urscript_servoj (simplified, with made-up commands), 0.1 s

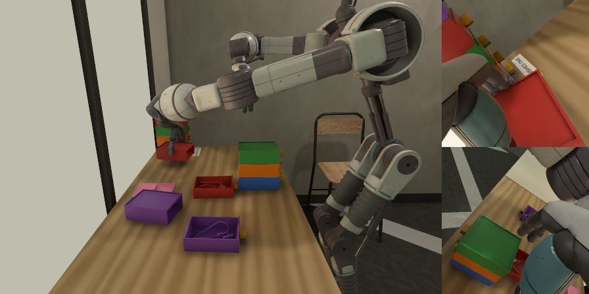R joints 114 48 -94 130 99 -52 -12, 469 -2 305, -2 -1 -100, -1 100 -1, 119, tips 21 -19 149, 30 135 151, 6 135 152. L joints 95 8 -91 51 115 -61 -69, 803 -142 77, 0 0 -100, 18 98 0, 119, tips 22 16 150, 30 -129 154, 6 -121 154. Torso joints 499. Base. Camera 537 1200 509, 4 -95 -31, -100 -3 -3
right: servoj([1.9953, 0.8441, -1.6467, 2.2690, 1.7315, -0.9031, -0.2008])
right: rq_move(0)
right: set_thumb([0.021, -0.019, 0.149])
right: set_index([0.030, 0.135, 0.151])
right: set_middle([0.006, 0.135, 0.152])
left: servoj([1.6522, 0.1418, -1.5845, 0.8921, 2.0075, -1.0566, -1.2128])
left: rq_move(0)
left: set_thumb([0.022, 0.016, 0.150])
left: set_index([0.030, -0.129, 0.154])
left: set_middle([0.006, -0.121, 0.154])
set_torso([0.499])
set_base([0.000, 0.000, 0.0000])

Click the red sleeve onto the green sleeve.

right: servoj([1.9938, 0.8439, -1.6477, 2.2681, 1.7311, -0.9027, -0.2017])
left: servoj([1.6941, 0.1586, -1.5962, 0.9327, 2.0283, -1.0683, -1.1782])
left: rq_move(28)
left: set_thumb([0.021, 0.007, 0.151])
left: set_index([0.030, -0.120, 0.157])
left: set_middle([0.006, -0.116, 0.154])
set_base([0.000, 0.000, 0.0002])
